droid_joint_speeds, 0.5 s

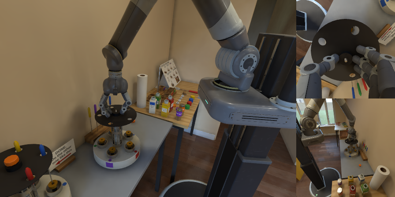R joints -16 35 -24 115 16 39 -46, 548 -32 273, 2 1 -100, 98 18 2, 35, tips 0 -30 176, 30 37 178, 0 29 179, -30 37 178. Torso joints 934. Base. Camera 369 643 677, 3 -90 -44, -100 -6 5

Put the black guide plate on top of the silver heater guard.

[0.00, 0.00, 0.00, 0.00, 0.00, 0.00, 0.00, 0.65, 0.000, -0.022, -0.002, 0.000, 0.005, 0.000, 0.000, 0.026, 0.000, 0.000, 0.007, 0.000, 0.000, 0.000, 0.000, 0.000]
